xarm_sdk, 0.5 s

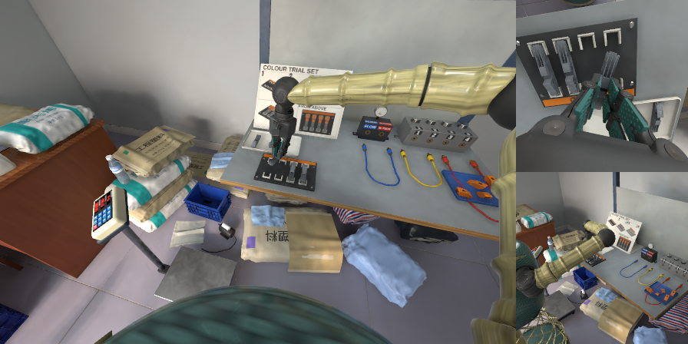R 723 72 76, 1 1 -100, 45 89 1, 14. Head 13 45. Camera 130 18 546, 69 16 -70, 23 -97 0
arm.set_servo_cartesian([723.0, 72.3, 76.1, 179.2, 0.0, 153.5])
arm.set_gripper_position(107)
head.move(13.3, 44.6)

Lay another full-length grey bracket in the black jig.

arm.set_servo_cartesian([702.6, 59.9, 76.2, 179.3, 0.4, 173.8])
arm.set_gripper_position(2)
